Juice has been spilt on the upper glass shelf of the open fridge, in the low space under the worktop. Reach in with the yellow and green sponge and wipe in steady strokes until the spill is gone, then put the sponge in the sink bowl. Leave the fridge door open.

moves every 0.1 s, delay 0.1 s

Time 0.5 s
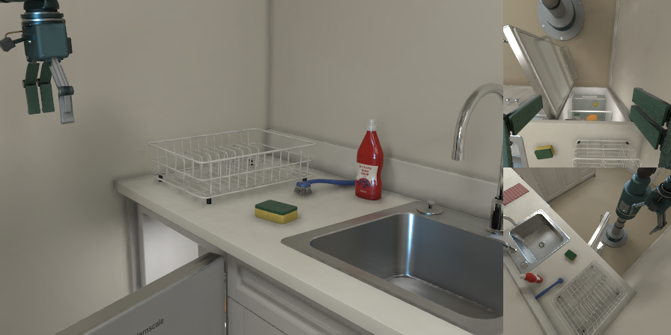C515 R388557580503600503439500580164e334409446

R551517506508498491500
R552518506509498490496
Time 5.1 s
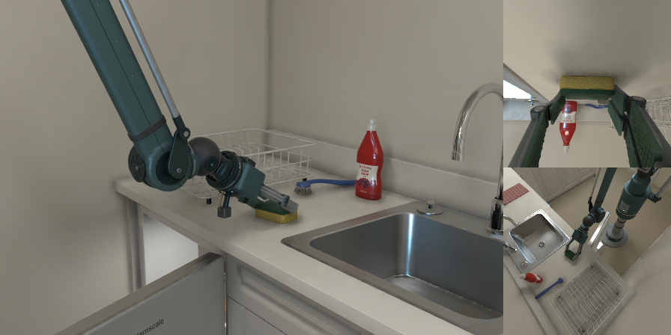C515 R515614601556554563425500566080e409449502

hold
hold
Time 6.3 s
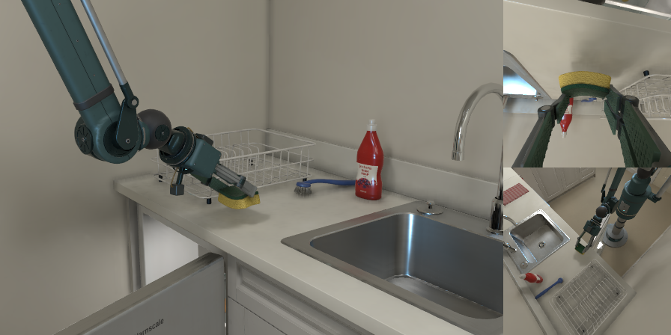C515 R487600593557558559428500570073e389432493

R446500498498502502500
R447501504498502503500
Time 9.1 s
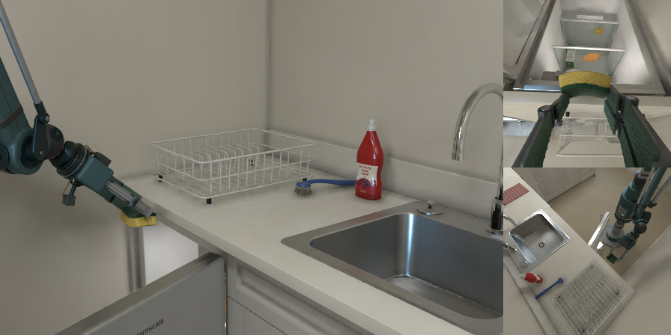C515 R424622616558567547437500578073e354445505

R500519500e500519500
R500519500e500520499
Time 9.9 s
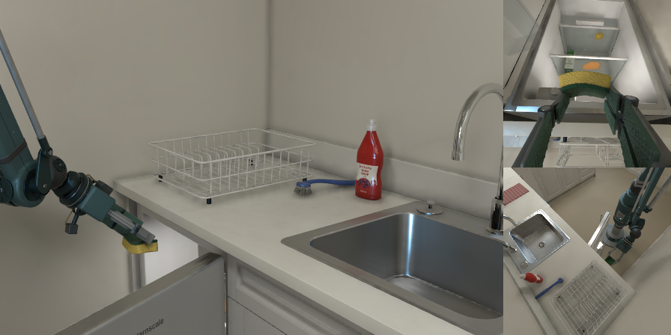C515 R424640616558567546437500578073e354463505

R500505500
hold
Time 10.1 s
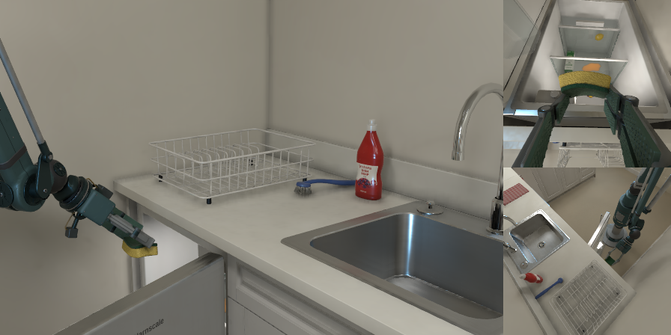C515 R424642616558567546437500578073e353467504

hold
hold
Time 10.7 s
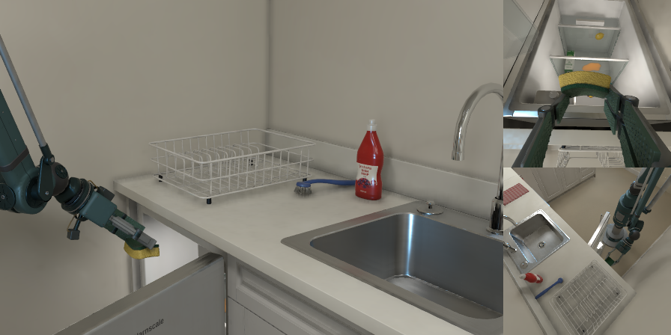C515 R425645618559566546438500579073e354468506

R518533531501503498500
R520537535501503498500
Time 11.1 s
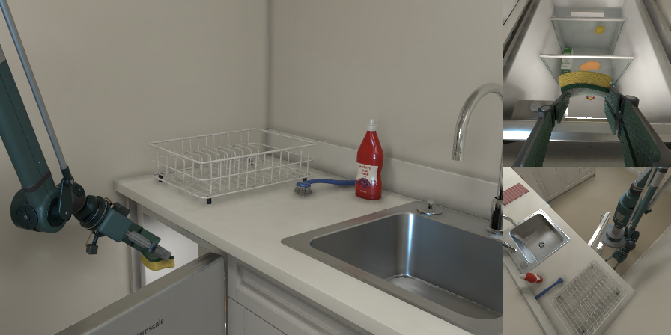C515 R434660632563563545441500581073e361482525

R521535533502503498500
R521535533502503498500
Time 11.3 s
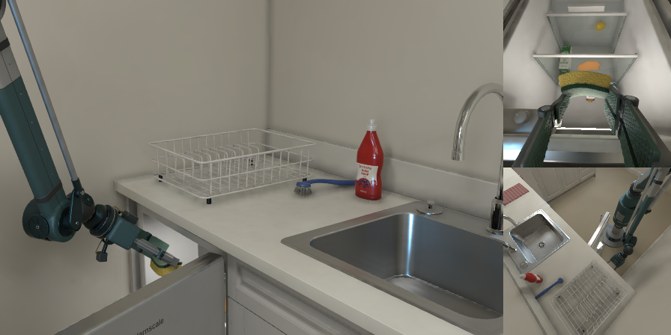C515 R438667640565562544443500582073e364491534

R521534534501503499500
R521534534501503499500
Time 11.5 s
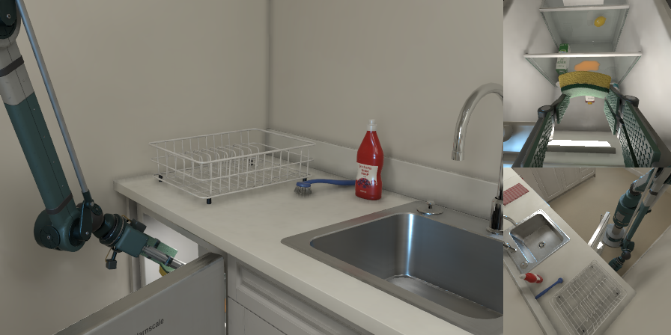C515 R443675647567560544445500584073e367500543

R522534533501503498500
R522534533501503498500
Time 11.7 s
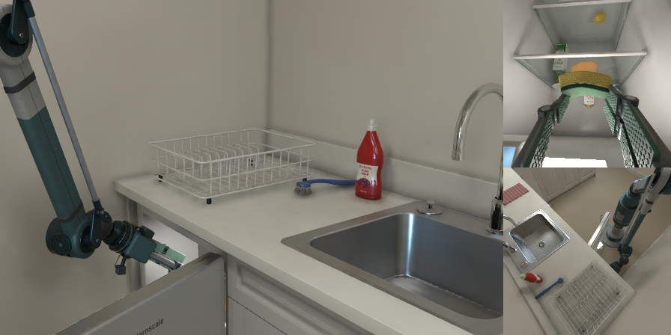C515 R448683655569559542448500585073e370509549

R523534533501503499500
R524534532501503499500
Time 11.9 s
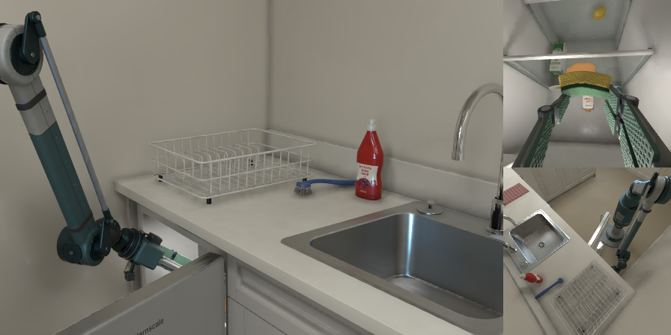C515 R453691662571558541450500587073e372519556

R524534531501503498500
R523533529501502498500
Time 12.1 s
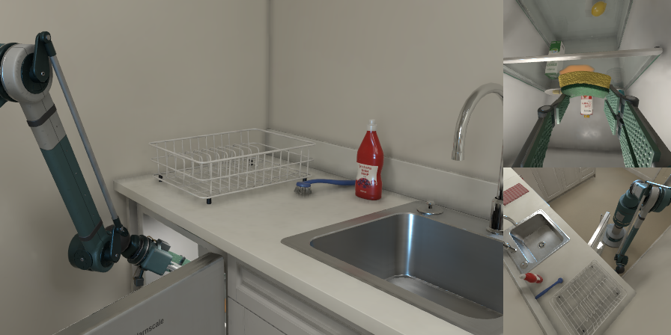C515 R458698669573557539452500588073e375529561

R521532524501502498500
R515528515
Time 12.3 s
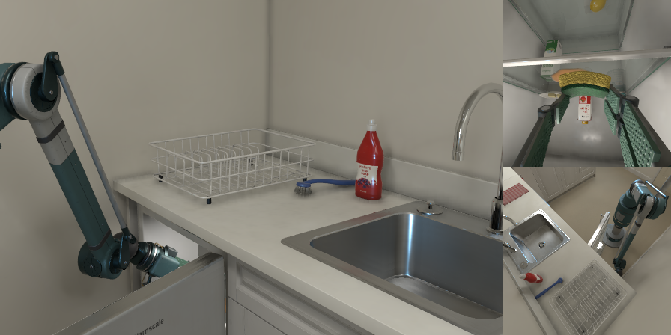C515 R463706676574555538454501589073e377539565

R507523507501500500500
R502513502
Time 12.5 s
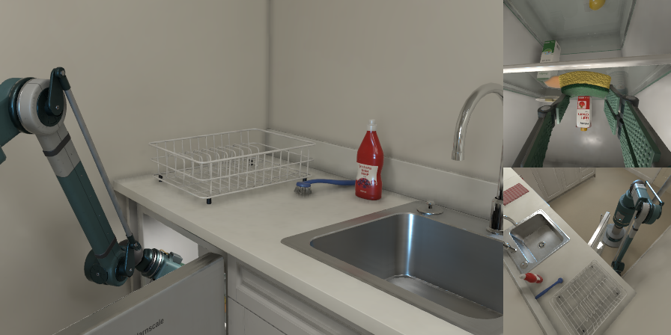C515 R466712678575554537455501589073e378548568

hold
hold
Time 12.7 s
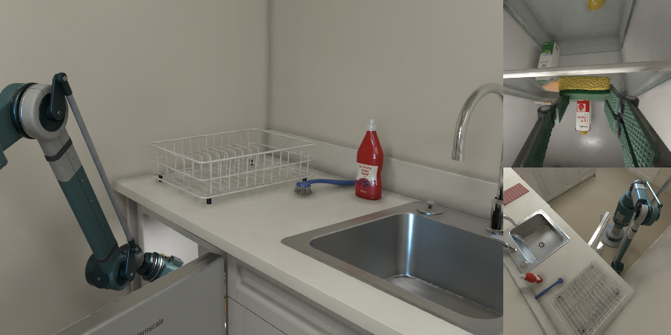C515 R466714679575554538455500589073e379551569

hold
R507501490
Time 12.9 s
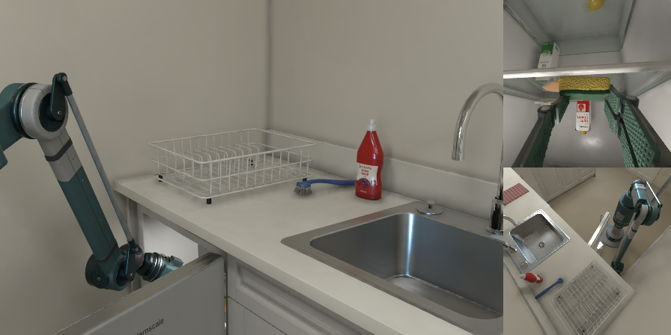C515 R466714679575554538455500589073e379551569

R514500481
R519500475
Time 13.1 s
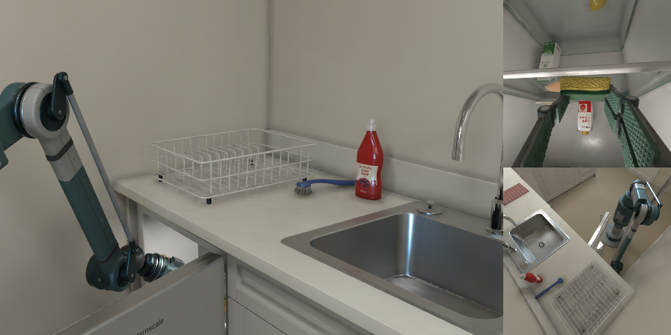C515 R468714676575554538455500589073e380550569

R519501475500499500500
R520501474
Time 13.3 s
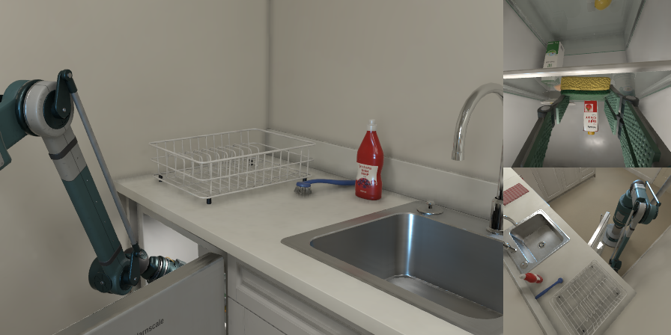C515 R472714671575554539454500589073e383549567

R520500474
R520500473
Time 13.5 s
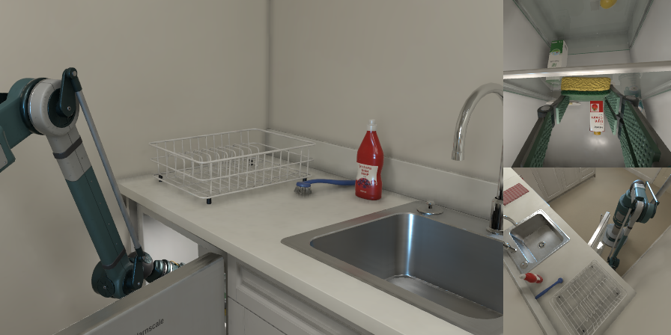C515 R476714666574554540454499589073e386548565

R520500474499500500500
R519500478
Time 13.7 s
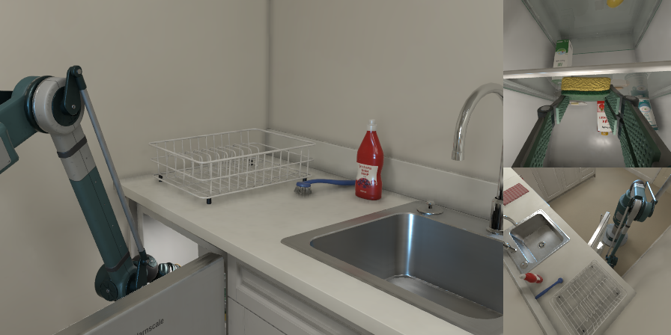C515 R480714660574554540453499588073e390546563

R518500483
R514500497
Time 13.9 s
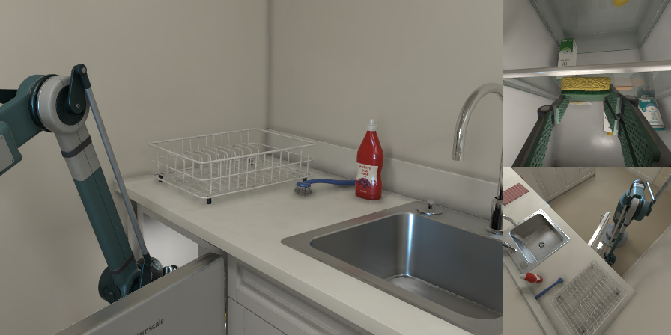C515 R484714656574554540453499588073e393545561

R509501510
R497501519
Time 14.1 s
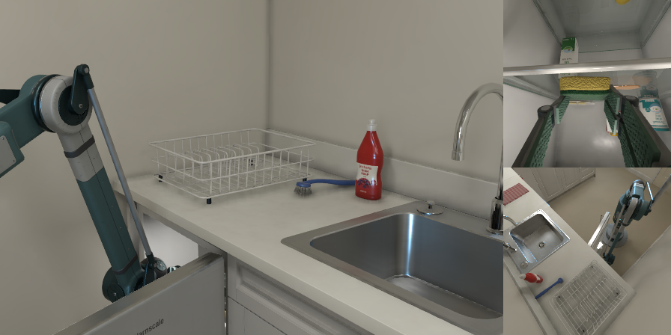C515 R486714656574554540453500588073e395545560

R487500524500501500500
R482500526
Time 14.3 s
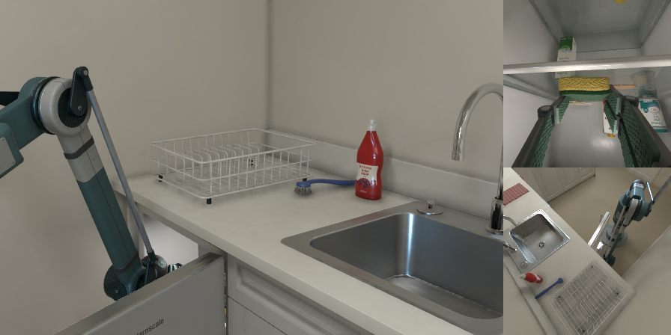C515 R485714661574554539454500589073e394547561

R481500526500501500500
R480500527
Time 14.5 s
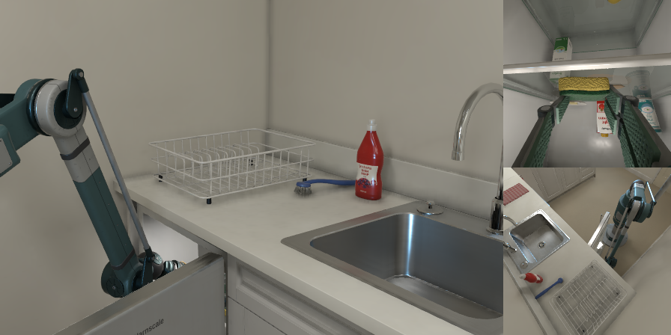C515 R481714666575554538454500589073e391548563

R480501527
R481500526501500499500
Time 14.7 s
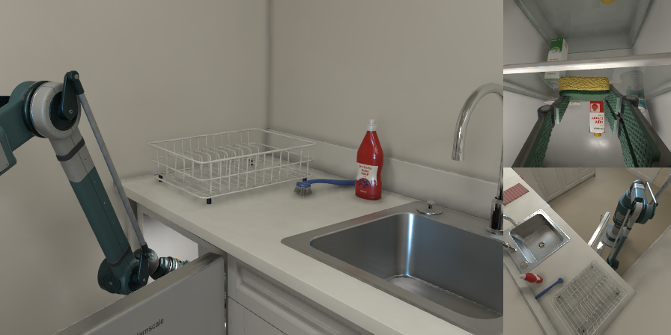C515 R477714672575554537455500589073e387549565

R483500525
R491500523501501500500
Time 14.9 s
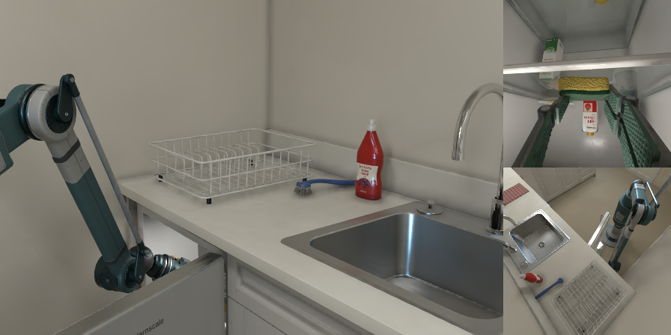C515 R473714677576554537456501590073e384551567

R502500517
R510501504
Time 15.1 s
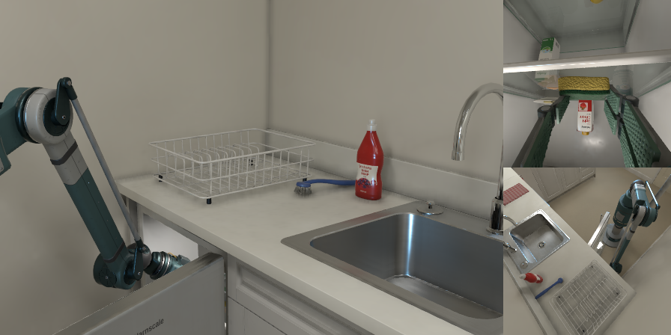C515 R472714682576554536457500590073e381553569

R515500492
R518500482
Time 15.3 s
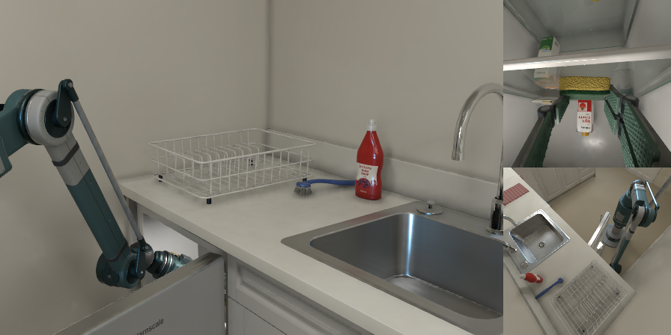C515 R474714681576554536457500590073e382554569

R520501476500499500500
R520501474
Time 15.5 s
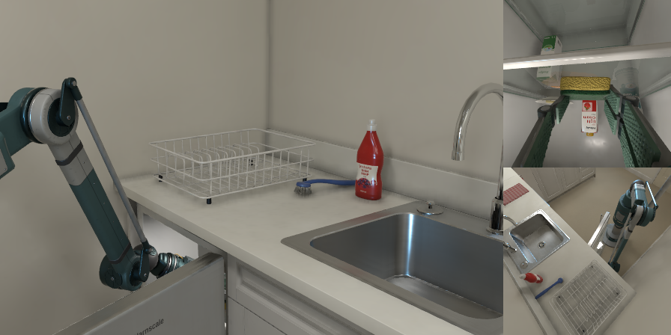C515 R478714677576553537456500590073e385553568

R520500474499499500500
R520500473499499501500
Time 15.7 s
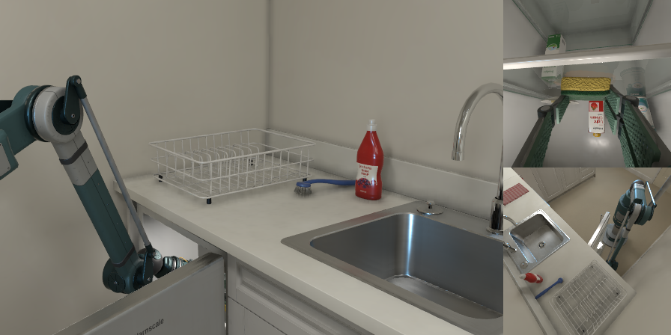C515 R482714672576553538455500590073e388552566

R519500474
R520500476
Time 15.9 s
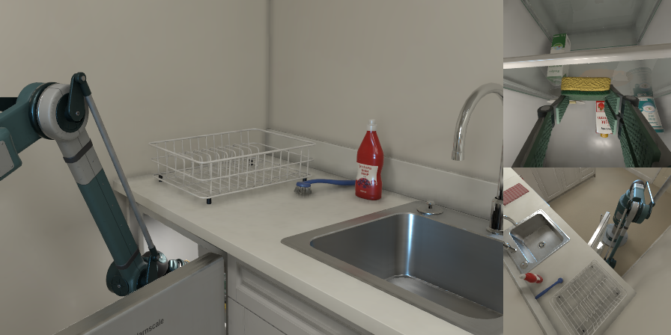C515 R487714666575554539454500589073e392550563

R518500481499500500500
R516500493
